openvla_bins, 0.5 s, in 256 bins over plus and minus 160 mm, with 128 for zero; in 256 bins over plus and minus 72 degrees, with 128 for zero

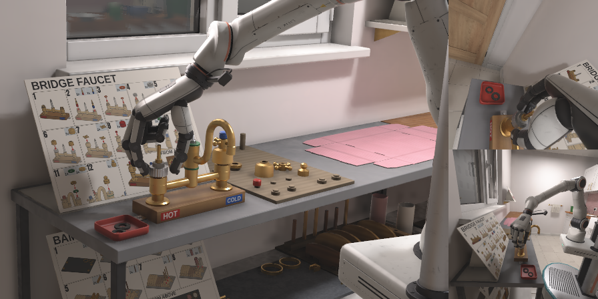R -137 33 1576, -4 96 26, -99 0 -15, 42, tips 21 35 177, 34 98 178, 9 98 178, -14 57 94, -30 56 84. Base. Camera 559, 4 -96 -26

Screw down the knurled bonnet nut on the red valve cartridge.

128 128 128 131 67 112 78 128 128 128 128 128 128 128 128 128 128 128 128 128 128 128 128 128 128
